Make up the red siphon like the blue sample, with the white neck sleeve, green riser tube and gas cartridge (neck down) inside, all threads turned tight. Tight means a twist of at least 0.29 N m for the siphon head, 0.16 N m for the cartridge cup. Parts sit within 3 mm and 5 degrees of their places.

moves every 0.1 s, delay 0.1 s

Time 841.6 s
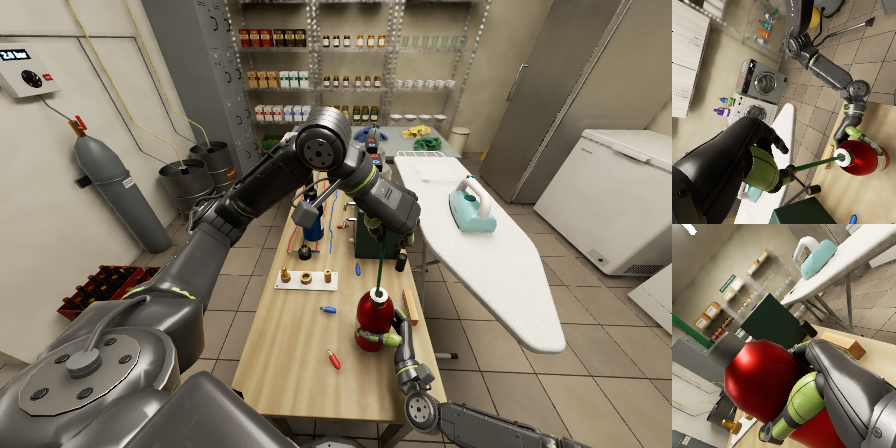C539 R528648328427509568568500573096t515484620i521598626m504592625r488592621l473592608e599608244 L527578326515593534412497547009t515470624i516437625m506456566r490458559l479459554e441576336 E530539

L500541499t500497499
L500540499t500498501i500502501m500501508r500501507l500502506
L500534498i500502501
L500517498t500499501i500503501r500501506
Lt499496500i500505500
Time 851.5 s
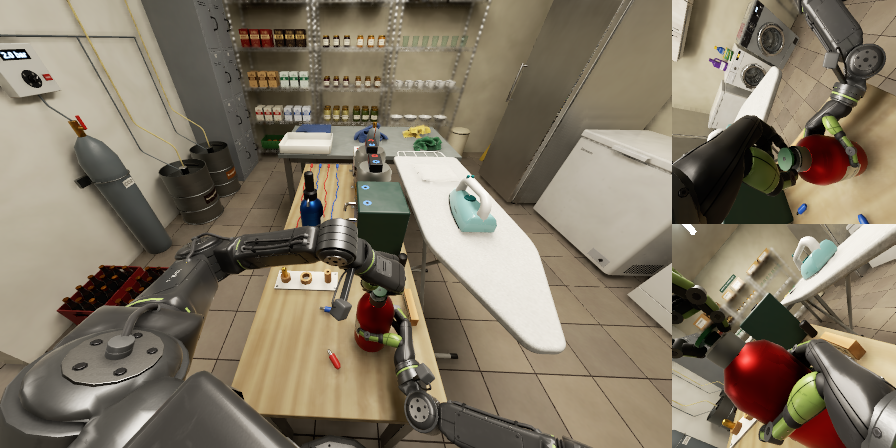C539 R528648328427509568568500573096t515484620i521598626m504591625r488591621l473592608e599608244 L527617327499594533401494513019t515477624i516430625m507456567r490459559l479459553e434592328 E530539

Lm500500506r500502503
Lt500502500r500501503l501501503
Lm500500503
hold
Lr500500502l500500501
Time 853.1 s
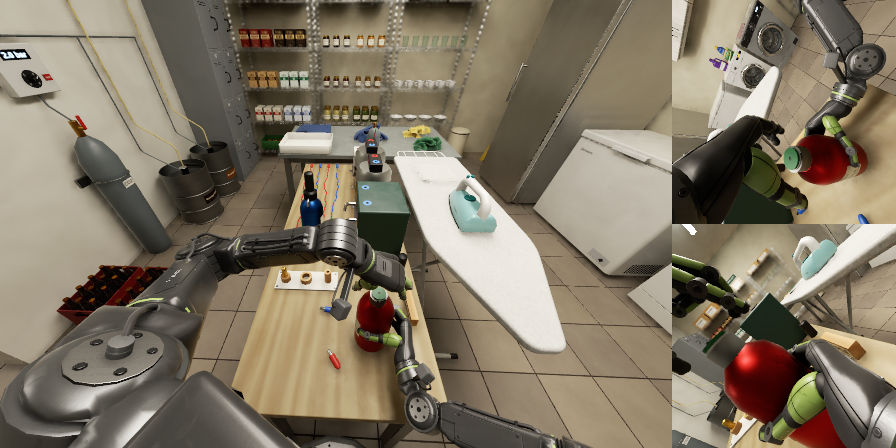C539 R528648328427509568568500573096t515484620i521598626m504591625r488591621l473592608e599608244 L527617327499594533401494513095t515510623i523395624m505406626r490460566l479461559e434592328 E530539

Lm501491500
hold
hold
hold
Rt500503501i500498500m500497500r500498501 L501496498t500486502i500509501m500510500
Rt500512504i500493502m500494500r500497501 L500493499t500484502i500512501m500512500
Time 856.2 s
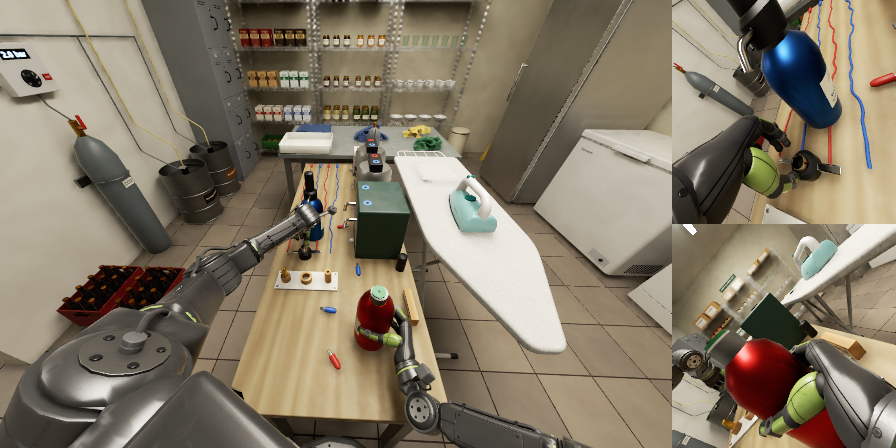C539 R528648328427509568568500573090t516488622i521594627m504593626r488592622l473592608e599608243 L470655407500600499553500415039t515480624i524427625m506426625r490460567l478461560e437600324 E530539

hold
L501500499
L501504499
L501508500t500496500i500505500m500505500
L501513500
L501516500i500505500
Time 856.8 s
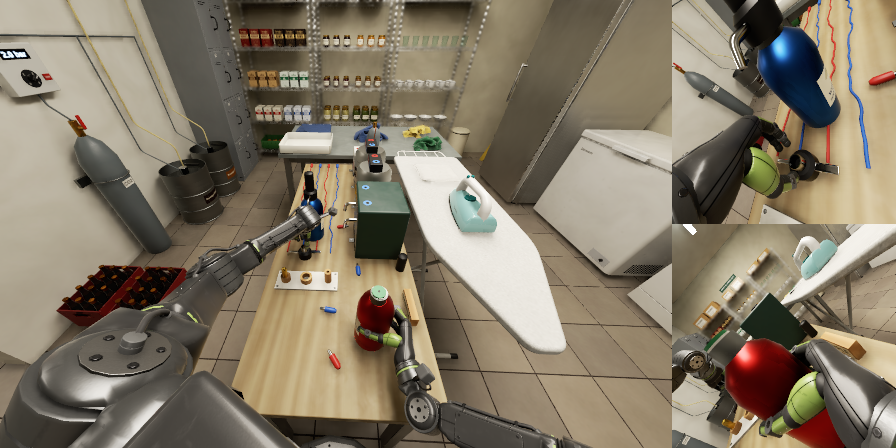C539 R528648328427509568568500573090t516488622i521594627m504593626r488593622l473592608e599608243 L470657408499600500553500415038t515479624i524427625m506427625r490460567l478461560e438601324 E530539

L500515499t500497500i500505500m500505500
L500511498t500497500i500505500
L500505498t500497500i500505500m500505500
Lt500497500i500506500m500505500
L501499499t500501500i500501500m500505500
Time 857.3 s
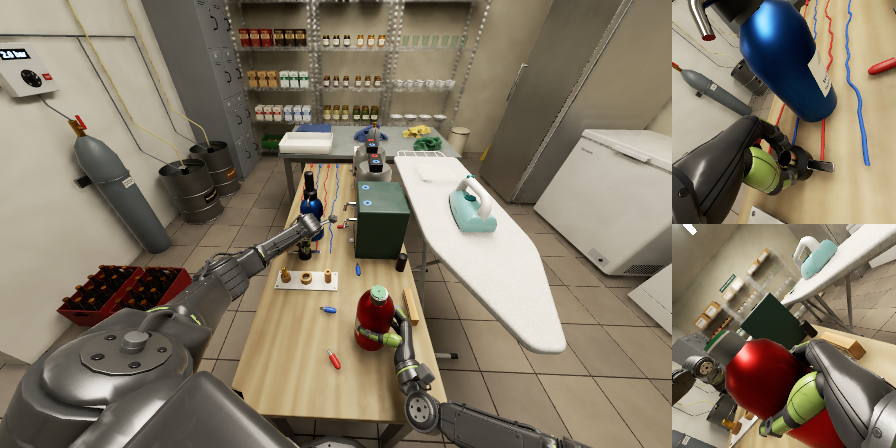C539 R528648328427509568568500573090t516488622i521594627m504593626r488593622l473592608e599608243 L470665408499600500553500415025t515474624i524436626m506435625r490460567l478461560e440603323 E530539

Lm500505500
Li500499499m500505500
L500498499t500497500i500503500m500501500r500500499
L500496499t500489498i499506499m500502499r500500498l500500498
L500492498t501482496i499509498m500504497r500500497l501500497
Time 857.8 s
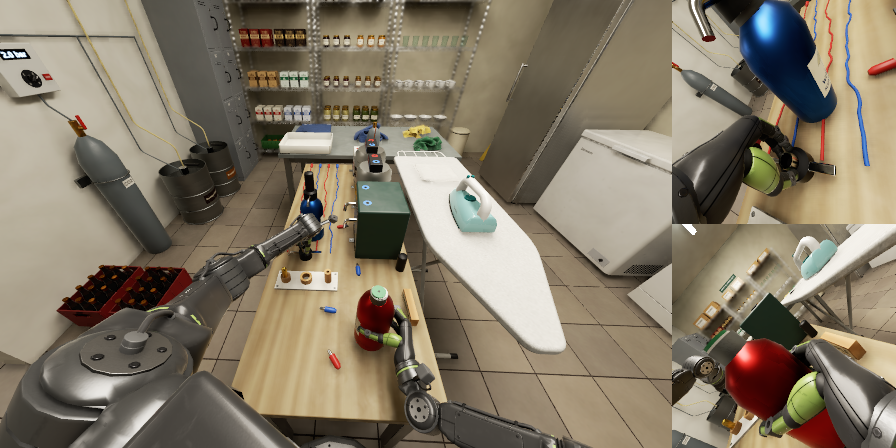C539 R528648328427509568568500573090t516488622i521594627m504593626r488593622l473592608e599608243 L470665408499600500553500415022t515476624i524438626m506440626r490460566l478461560e440603323 E530539

L504483494t501484496m500506497r500500497
L508475489i499509497m500508496r500500497l501499497
L513469480t501489498i499507498m499507498r500500497
L518466472t502488497r500500497l501499498e488496499
L522466467t502485496i498508497m499507497r500500497l500500498e492496500
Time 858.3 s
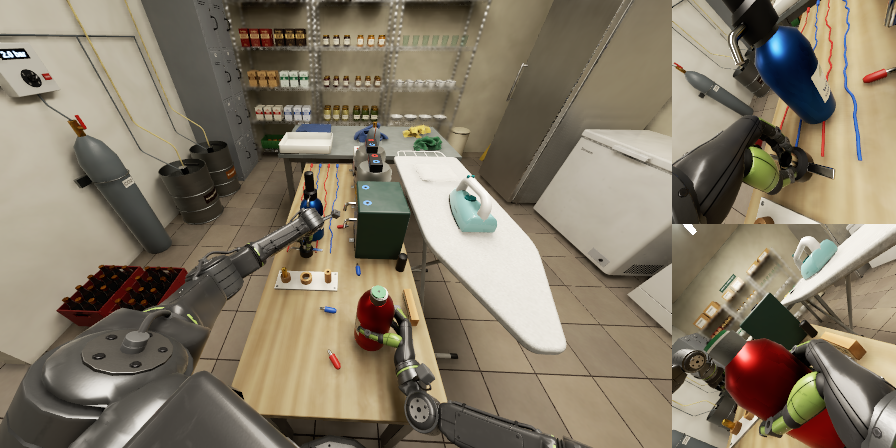C539 R528648328427509568568500573090t516488622i521594627m504593626r488593622l473592608e599608243 L473655403499600500553500415019t515473624i524439625m507440625r490460562l479460556e436602322 E530539

L524466465t502483495i498509497m500508496l500500498e497498500
L525467465t502482495r500499497l500500498e502499501
L525467465l500499498e506499503
L525466465r500499498l500499498e509499504
L524467465e513499505
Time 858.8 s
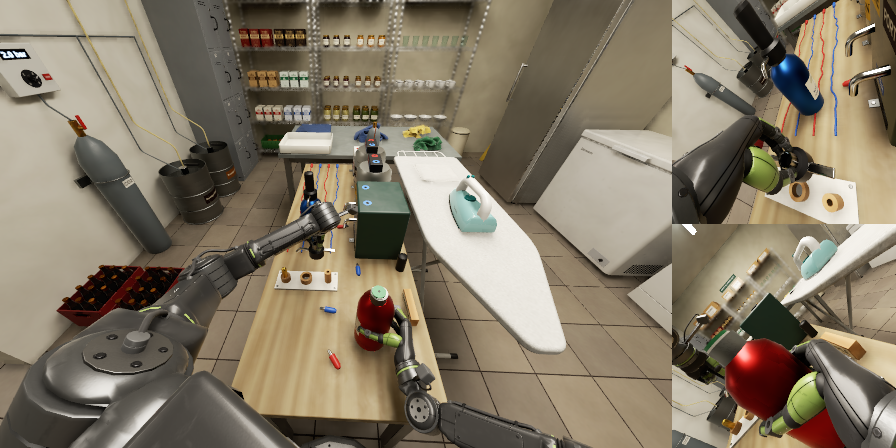C539 R528648328427509568568500573090t516488622i521594627m504593626r488593622l473592608e599608243 L487636384499600500553501415019t515473624i524439625m506440625r490459558l479460552e436601323 E530539

L522470469r500499499l500499499e512494507
L521474474e504474517
L520476475e498451525
L519474472499500500500r499499499e500437527
Rt496518502m500486499r501494500l499496501 L521470468e506435523
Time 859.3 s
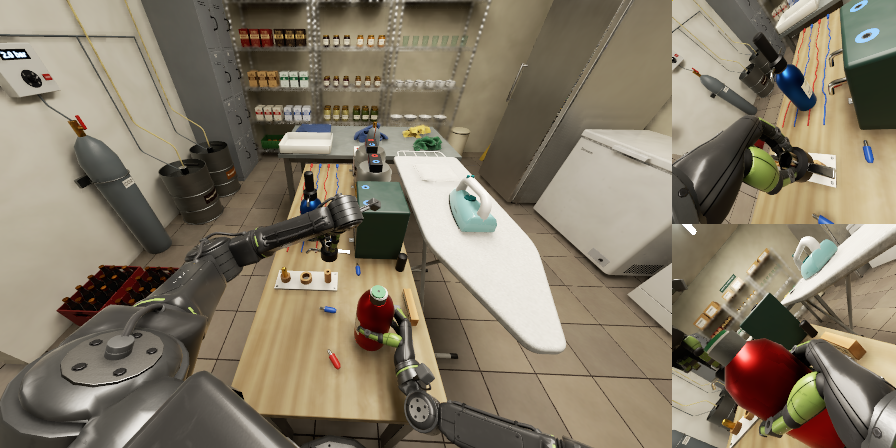C539 R528648328427509568568500573090t516488622i521594627m504593626r488593622l473592608e599608243 L497623370499600501553501415019t515473624i524439625m506440625r490458557l478458551e438590330 E530539

L522468465e517436518
L524467464e522439513
Re500501499 L525468463e528447508
L526471463e533453503
L528480461e537460500
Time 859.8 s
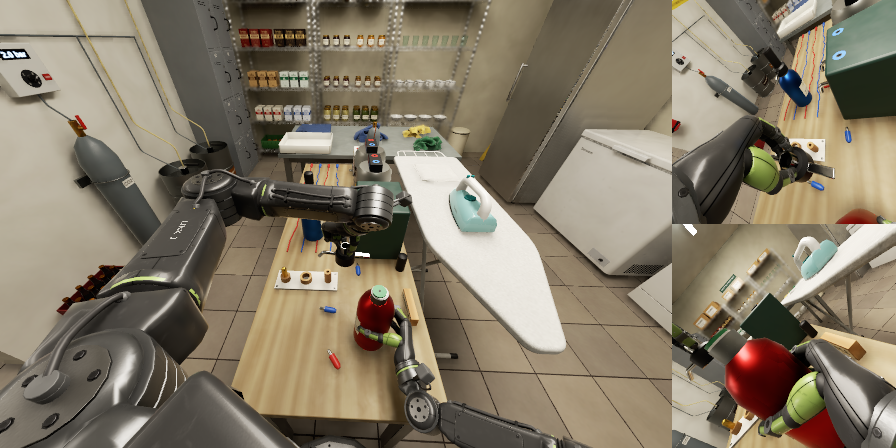C539 R528648328427509568568500573090t517488622i521594627m504593626r488592622l472591608e599608243 L509607352499600501552501415019t515473624i524439625m506440625r490458556l478458551e447558338 E530539

Rt494518502i500488501l501498501 L530489459e540465497
L529498460e542467493
L526504463499499500500e541471490
L520505471e534477489
L513503481e523484491
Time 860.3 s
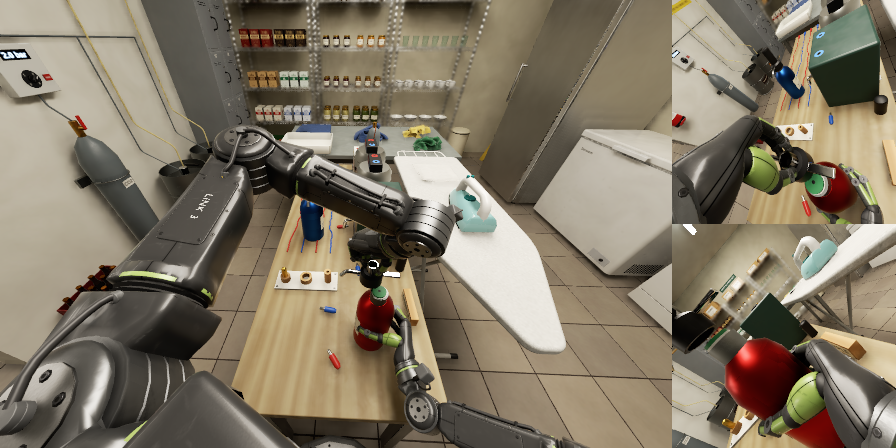C539 R527648328427509568568500573090t517488622i521594627m504593626r488592622l473591608e599608243 L524603332499600501553501415019t515473624i524439625m506440625r490458556l478458551e468539336 E530539

L506501490e511491495
hold
hold
hold
Rt493519502
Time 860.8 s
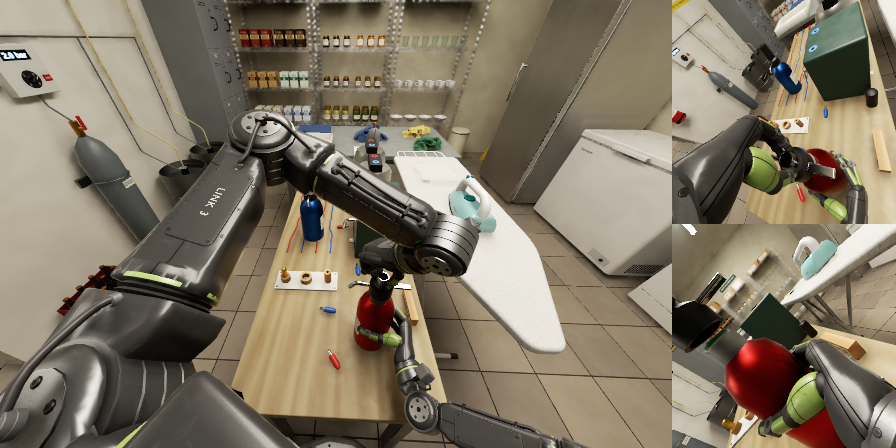C539 R528648328427509568568500573090t517488622i521594627m504593626r488592622l473591608e599608243 L527604327500600500553500415019t515473624i524439625m506440625r490458556l478458551e474535333 E530539

hold
hold
hold
L499499500
hold
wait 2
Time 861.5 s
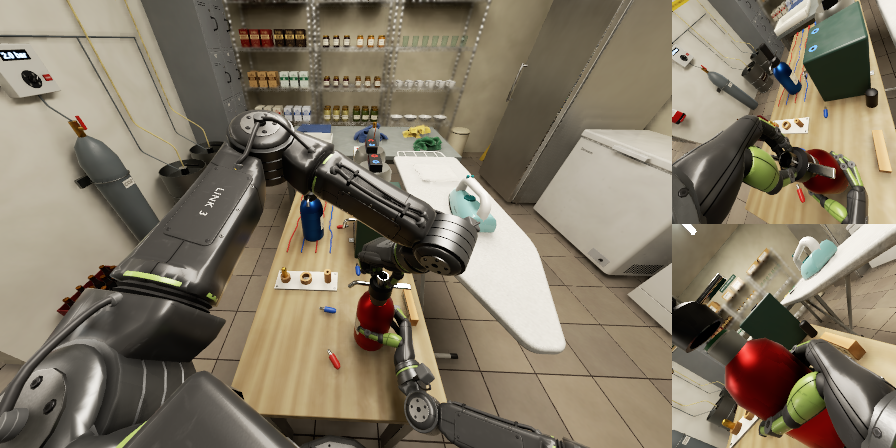C539 R528648328427509568568500573090t516488622i521594627m504593626r488592622l473592608e599608243 L527604327500600500553500415019t515473624i524439625m506440625r490458556l478458551e474535333 E530539

L500501500501500499500e501498499
L500504502502500499500e502496498
L500507501e503496498
L500509500e503499499
L499509499e502501500
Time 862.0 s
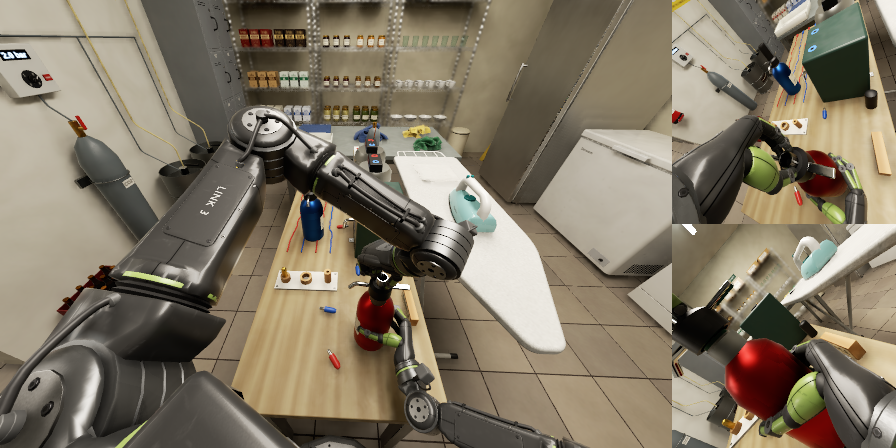C539 R528648328427509568568500573090t516488622i521594627m504593626r488592622l473592608e599608243 L527607328500600502553501415019t515473624i524439625m506440625r490458556l478458551e475533333 E530539

L499509499e503503500
L500507499
L500506499
hold
hold
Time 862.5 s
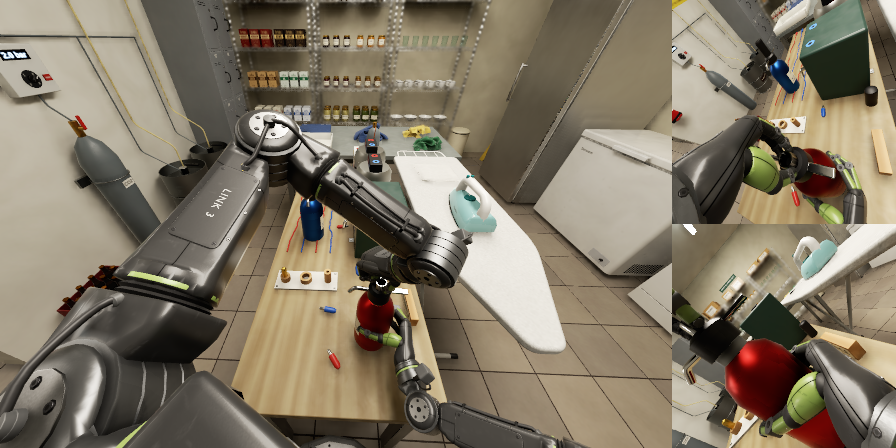C539 R528648328427509568568500573090t515488622i521594627m504593626r488592622l473592608e599608243 L527611328501600502553501415019t515473624i524440625m506441625r490458556l478458551e476535333 E530539

hold
L500501499500522499500
L500501499500544499500
L499501499500552500500e459493505
L499501499500552500500
L500500498500553500500e449500501
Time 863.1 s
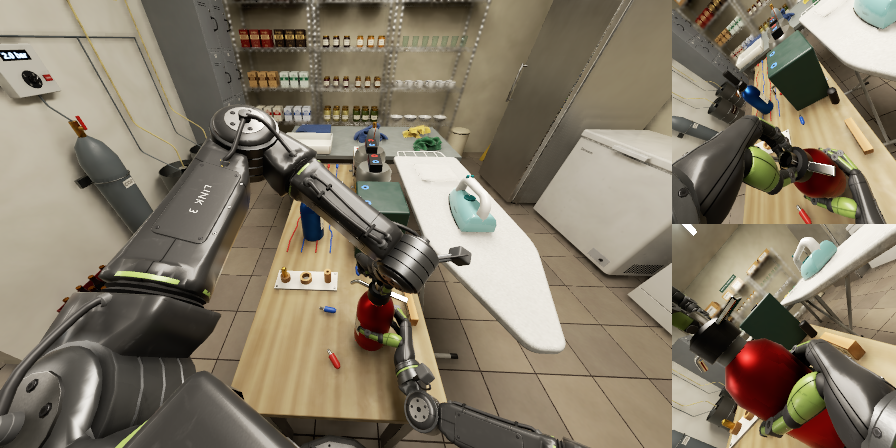C539 R528648328427509568568500573090t515488622i521594627m504593626r488593622l473592608e599608243 L527611328502600501506501400019t516473624i524439625m506441625r490458556l478458551e465533335 E530539

L501500497500553500500
L501501497500553499500e448505495
L500501497500551499500
Rt496518502l500496501 L500501496500544499500
L500501496500536500500e487489493
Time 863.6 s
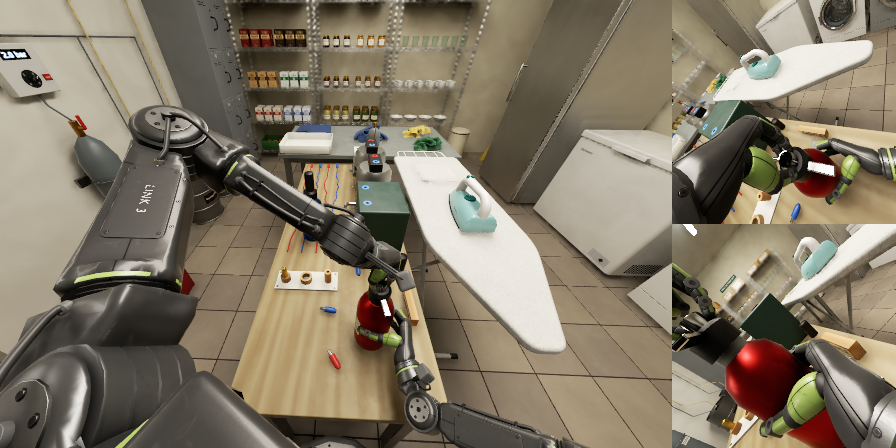C539 R528648328427509568568499573090t515488622i521593627m504593626r488593622l473592608e599608243 L528612328502600499416501445019t516473624i524439625m506440625r490458556l478458551e437533333 E530539

L500501497500531500500e498482493
L500501497500528500500
L500500498500525500500e500498499
L500500498500523499500e493518505
L500500498500522499500e489531508
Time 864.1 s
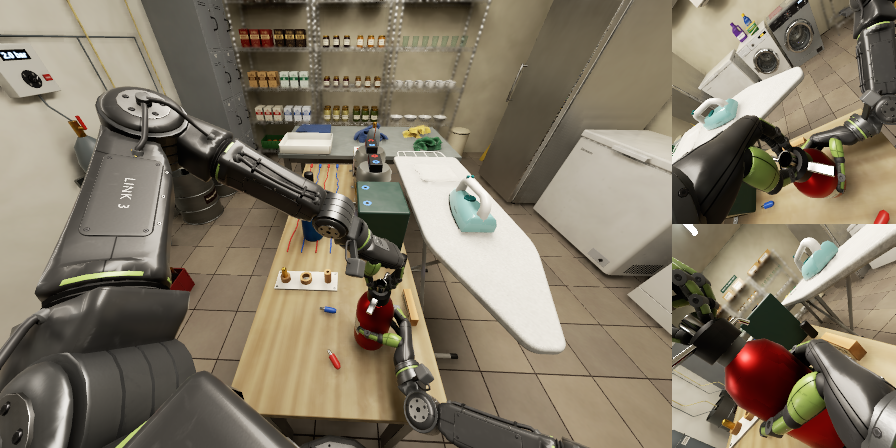C539 R528648328427509568568499573090t515488622i521593627m504593626r488593622l473592608e598609243 L528612328501600499400501491019t516473624i524439625m506440625r490458556l478458551e436528330 E530539

Rt497519502 L499500499500523500500e492537509
L499500498500529501500e497544510
L500500498500536500500e505545510
L500500498500542500500
L499500498500548500500
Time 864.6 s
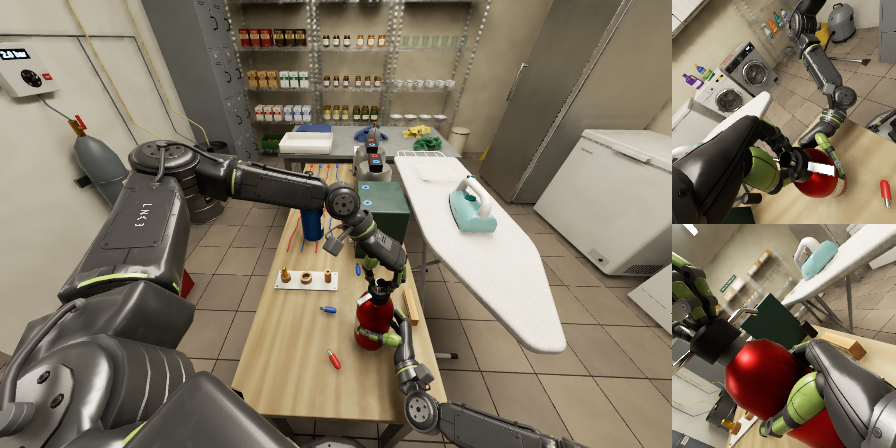C539 R528648328427509568568499573090t515488622i521593627m504593626r488593622l473592608e599608243 L528611328500600498409501541019t516473624i524439625m506440625r490458556l478458551e434547335 E530539

L500500498501552500500
L500500498501552500500e546506507
L499500498501552501500
L498500499501553501500e551501501
L498501499500553501500e547496497
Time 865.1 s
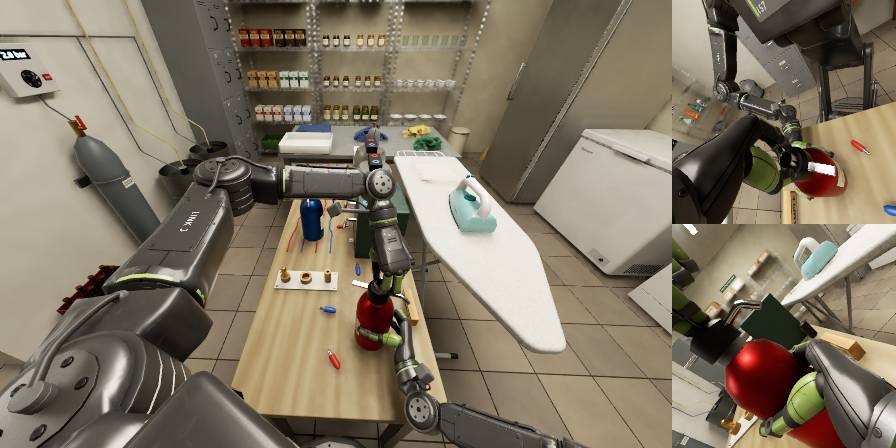C539 R528648328427509568568499573090t515488622i521593627m504593626r488593622l473592608e599608243 L528612327499600498479501598019t516473624i524439625m506440625r490458556l478458551e454555339 E530539

L498500500501552500500t501483495m500507497r500499500
L498500500501552500500e539492493
L498501500501552500500e536482491
L499501500501545501500t500489497i499506498m500504498e528477490
L499501501501529501500t500498500i500501500m500501500
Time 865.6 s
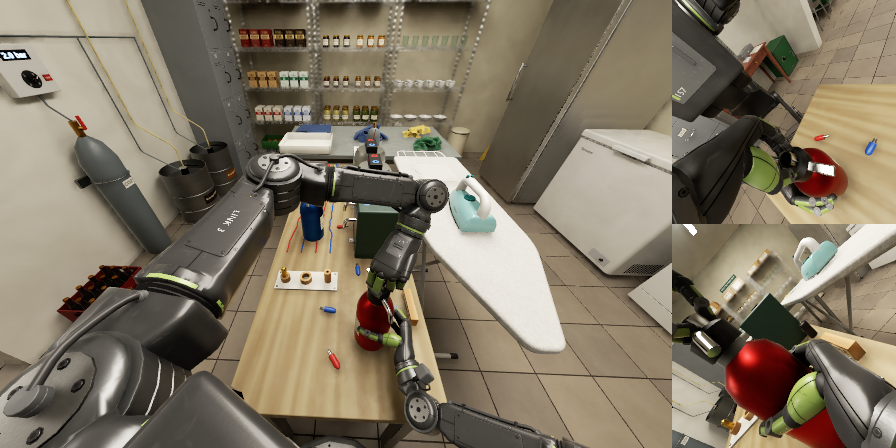C539 R528648328427509568568499573090t516488622i521593627m504593626r488593622l473592608e598608243 L527612327498600499570502572019t516473624i524439625m506440625r490457556l478458551e476550336 E530539

L498501501501514500500t500502500i500498500m500498500r500501500
L498501500501505500500t500503500i500496500m500496500
Lt500507500i500489500m500489500r500501501l500501501e501498499
Li500488500m500488500r500501504l500500503
Lt500502500i500489500m500488500l500501503
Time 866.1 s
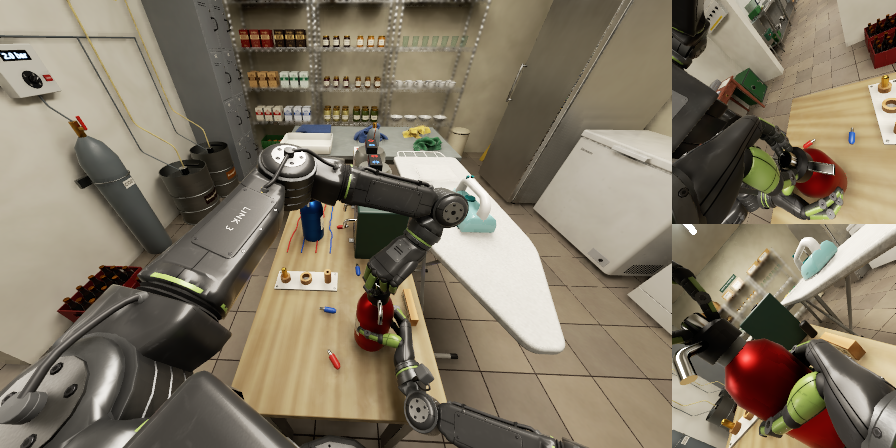C539 R528649328427509568568499573090t516488622i521593627m504593626r488592622l473592608e598609243 L527612327497600500587502549026t515477624i524436625m506436625r490458557l478459551e481547334 E530539

L500499500t500498500i500497500m500494501r500501507l501503504
L500499500500492499500i500501500m500500501l501502505
L500499499500472499500t500497500m500503501r500501505l500500503e488503504
L499499499500456499500t500497500m500503500r500500502l500499503
L499499500500450499500i500501500r500500501e470502507
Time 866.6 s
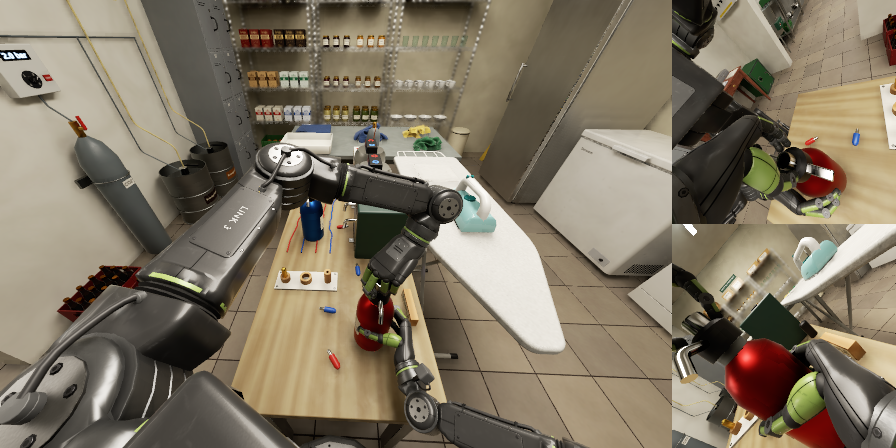C539 R527648328427509568568500573090t516488622i521593627m504593626r488592622l473592608e598608243 L527612327498600500576501564037t515479624i524428625m506427626r490460565l478461558e478547335 E530539

L499499499500449499500t500498500r500500501
L499498499499449500500e461502506
L500498499499449499500l501501501
L500499499500449499500t500500499e453495500
L500499498500449499500t500501500
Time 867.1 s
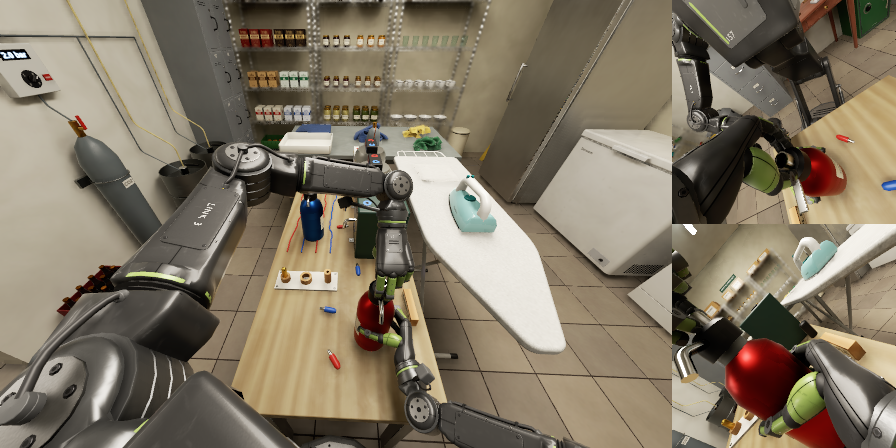C539 R528648328427509568568500573090t516488622i521593627m504593626r488592622l473591608e599608243 L527612328499600499493501600033t515476625i524429625m506429625r490460566l478461559e459548338 E530539

L500498498500449499500e456490494
L500498498500450499500
L501498498500452499500e468479489
L501498497500456499500
L501498497499468499500
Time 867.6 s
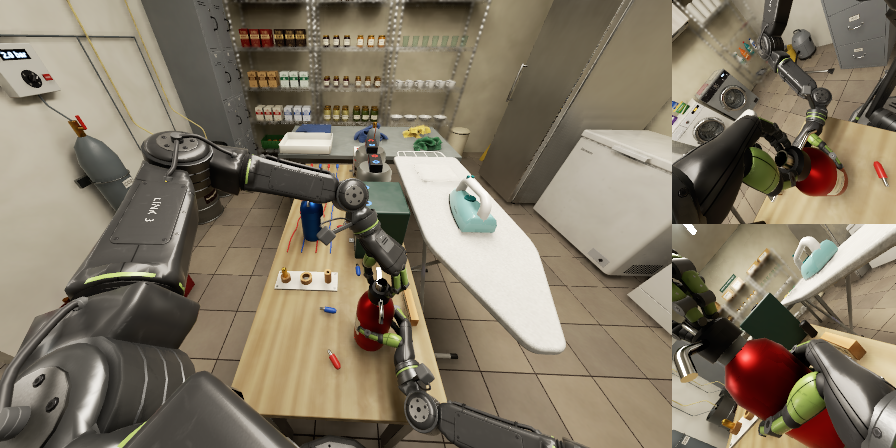C539 R528648328427509568568500573090t517488622i521593627m504593626r488592622l473591608e599608243 L527612328500600499415501553034t515477624i524429625m506428625r490460566l479461560e438541335 E530539

L501498498499479499500
L501499499500484500500e507475493
L501499498500485500500
L501499498500484500500
L500499498500484501500e517472490
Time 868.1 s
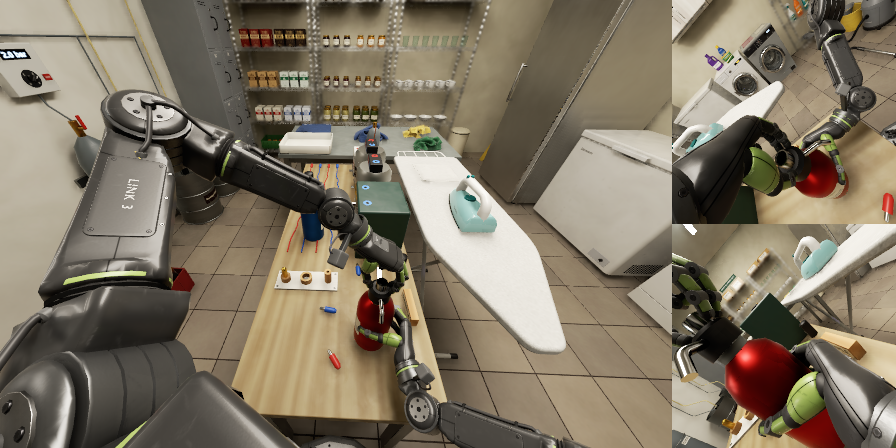C539 R528648328427509568568500573090t517488622i521593627m504593626r488592622l473591608e599608243 L528612327502600499401502512034t515477624i524429625m506429625r490460566l479461560e437527330 E530539

L500499498500485501500e509485494
L500500497500485500500e501499499
L500499498500484500500
L500499499500484500500e488520508
L501499500500484500500e489525510
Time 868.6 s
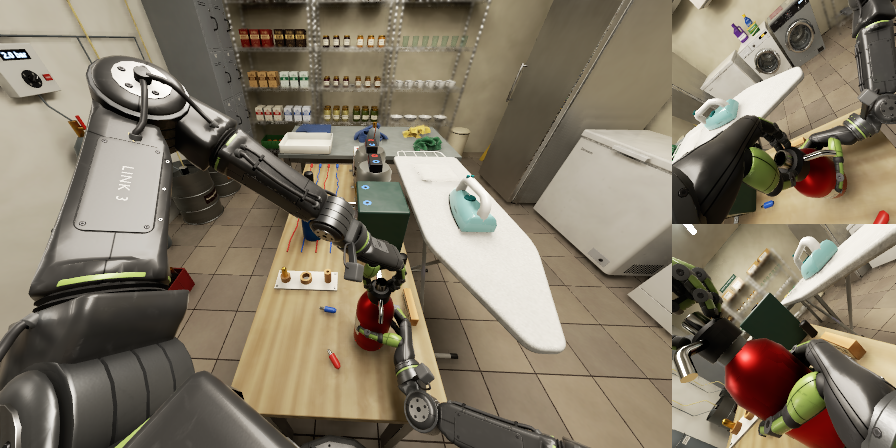C539 R528648328427509568568500573090t517488622i521593627m504593626r488592622l473591608e599608243 L527612327501600500401501483034t515477624i524429625m506428625r490460566l479461560e440521328 E530539

L501499500500484500500e492524509
L500500499500481501500e496524509
Rt494519502m501487499r500495501 L500500499500470501500e506527511
L500499499500458500500
L501499499500451500500
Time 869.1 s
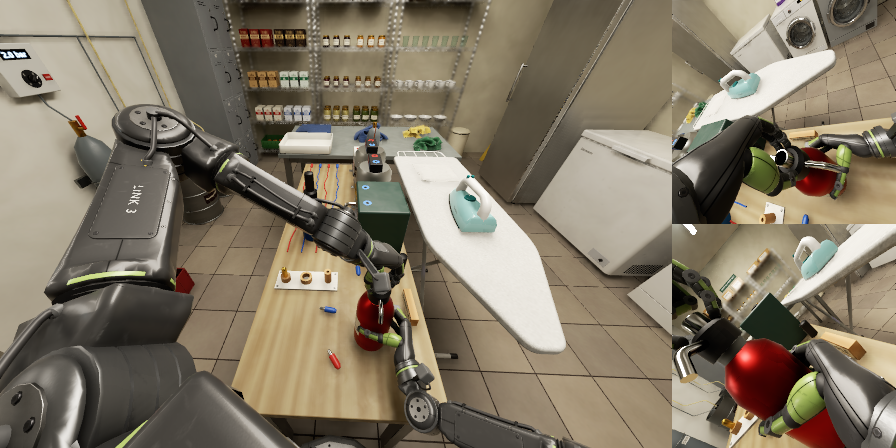C539 R528648328427509568568499573090t516488622i521593627m504593626r488592622l473591608e599608243 L528612327501600500415501447034t515477624i524429625m506428625r490460566l479461560e437534333 E530539

L502499500500449500500t500495500i500504500
Rr500496500 L501499500499449501500e555496502
L500499499499449501500t500495500i500504500
L500499499500449501500t500495500i500504500
L500500499500453501500t500496500i500504500e542507496
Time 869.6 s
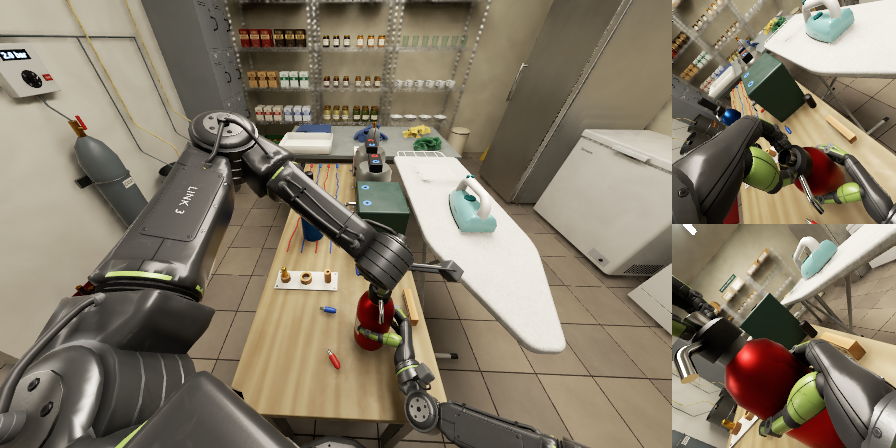C539 R528648328427509568568500573090t516489622i521594627m505593626r488593622l473591608e599608243 L528612328502600500492500400028t515473624i524433625m506429625r490460566l479461560e462536336 E530539

L500499499500471501500t500498500i500499500
L499499499500489501500t501495498i499502499m500503499r500500499l500500499
Lt502493498i499503499m500504499r500500497l500500498
L499499499500504500500t502492498i499505499m500505499l500500497
L500500499500523500500t502492498i499506499m500504499r500500497
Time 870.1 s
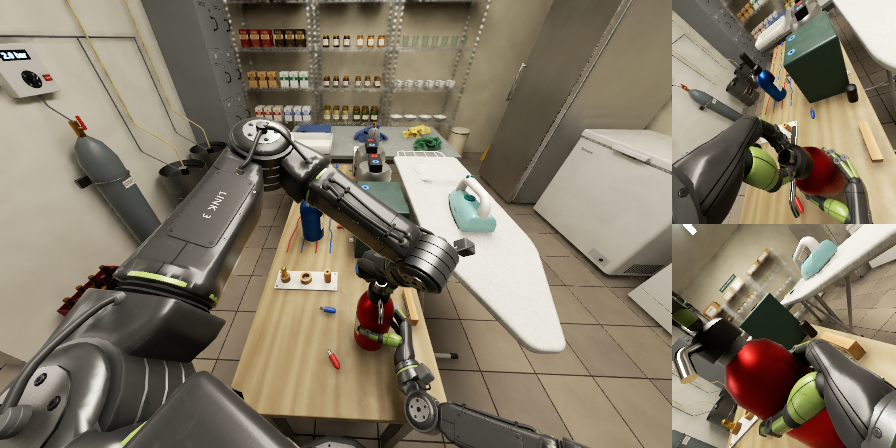C539 R527648328427509568568500573090t516489622i521593627m505593626r488593622l473592608e599608243 L528612327501600501537501407023t514470624i524433625m506431625r490460565l479461559e473538335 E530539

L500500499500543500500t501491497i499507498r500500497l501499497e467494503
L499500499500553500500t500490497i500507498m500502499r500500497
L499500498500555500500t499489497i500508498m500503499r500500497l501499498e446499501
L500500498500555500500t499488496r500499497l500500498
L500499498500554500500t500487496i499508498m500503499l500500498e445505495
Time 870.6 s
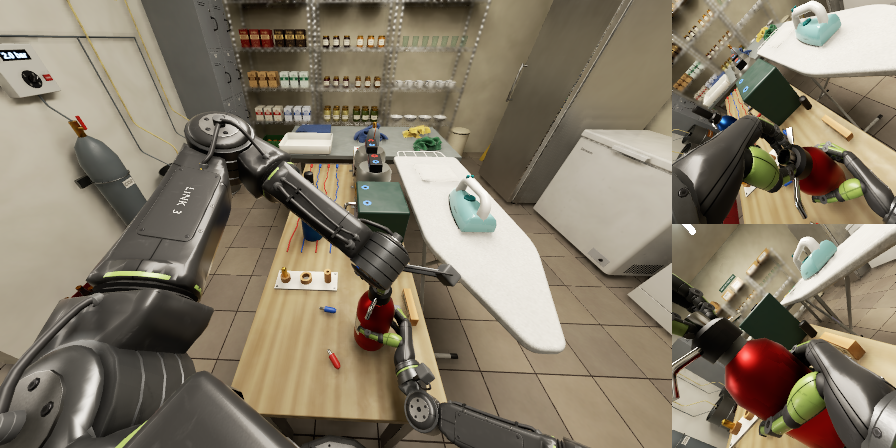C539 R528648328427509568568500573090t516489622i521594627m505593626r488593622l473592608e599608243 L528612328500600501465501406020t515469624i524434625m506434624r490460561l479460555e454536336 E530539

L500499498500549500500t500486496i499508498m500504499r500499498l500499498
L501500498500544500500e472493492
L501500498500539500500i499509498m500505499r500499498l500499498
L501500498500532499500e494487494
L501500499500527499500e498493497
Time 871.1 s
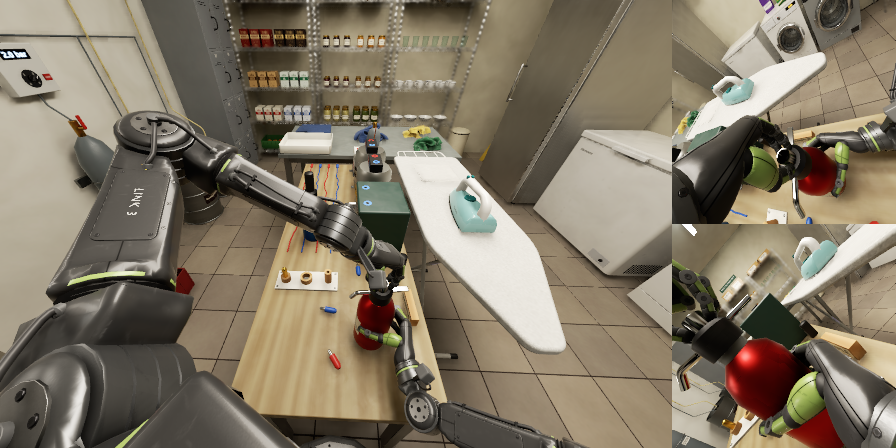C539 R528648328427509568568499573090t516489622i521594627m505593626r488593622l473591608e599608243 L528612327499600500405500468019t514468624i524435625m506434624r490459558l479459552e435534332 E530539

L501500499501526500500t501486496m500505498r499499499l500499499e497506501
L501500499501527500500e494525506
L501500499501529500500e493536508
L500500499500532500500e499542509
L500500498500534500500e504539508
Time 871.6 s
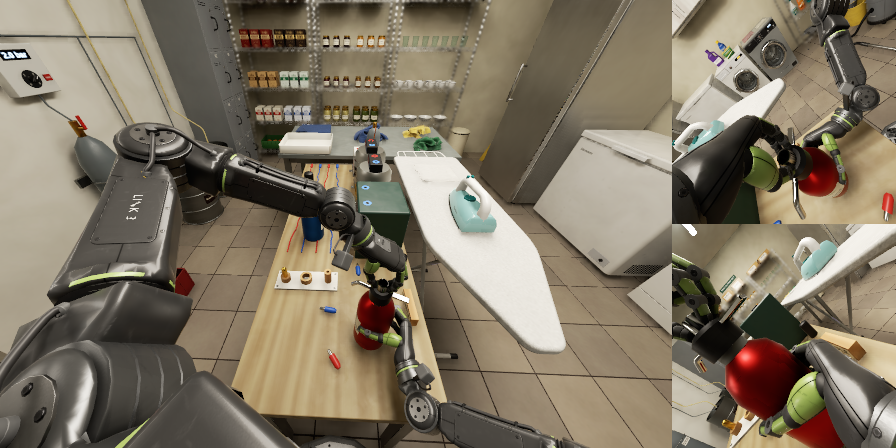C539 R528648329427509568568500573090t516489622i521594627m505593626r488593622l473591608e599608243 L528612328500600501402500518019t514469624i524435625m506435624r490458556l478458551e433541334 E530539

L500500498500540500500
L500500497501548500500
L501500497501553500500
L501500498501554501500e548510508
L500500498501555501500e552504505
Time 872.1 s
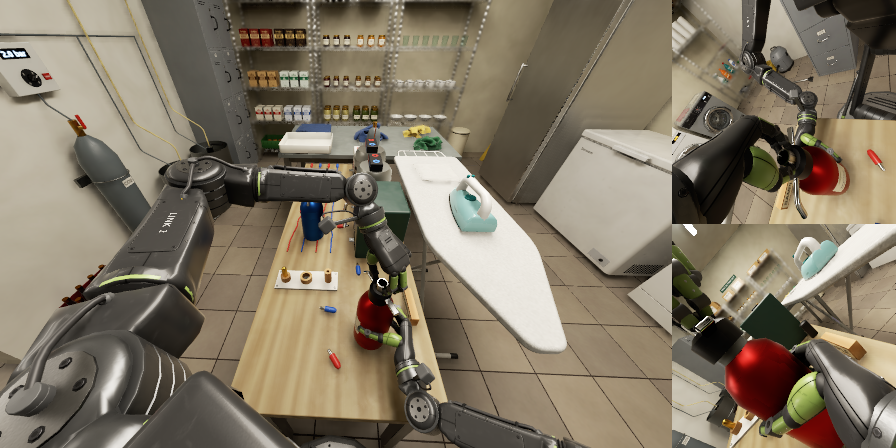C539 R528648328427509568568499573090t515489622i521594627m505593626r488593622l473592608e599608243 L528611327501600501444500583019t514469624i524435625m506435624r490458556l478458551e444555338 E530539

L500500498501556501500
L500500498501555501500e549494497
L500500498501555501500
L499500498502556501500e542487492
Re499495501 L500500499502555501500t500486496i499506499r500499499e538476489
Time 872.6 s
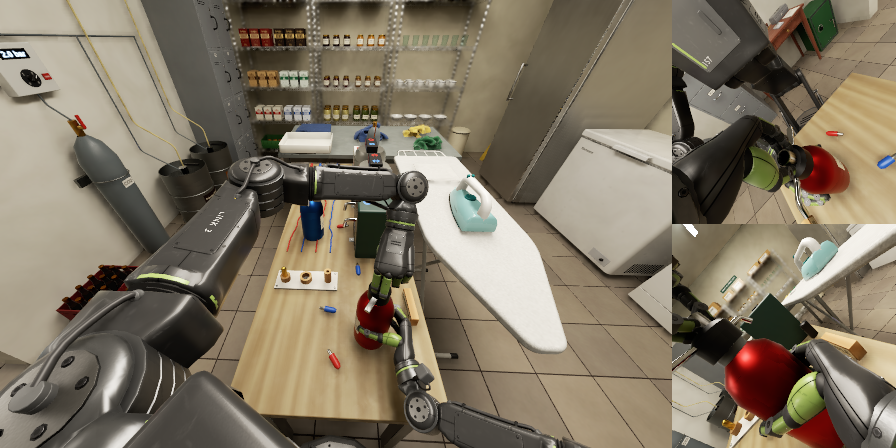C539 R527647328427509568568499573090t515489622i522594627m505593626r488593622l473592608e599608243 L528611327501600500541500591019t515469624i524436625m506436624r490458556l478458551e469554338 E530539

L500500499502542501500t500494498i499503499m500501499e527477491
L499500499501524501500t500501500i500499500m500499500r500501500
Rt497518502i499489501 L498500499501510501500t500503500i500497500m500497500r500501501
L499499500501503500500t499504500i500495500m500495500
Lt499506500i500493501m500495501r500500503l500501501
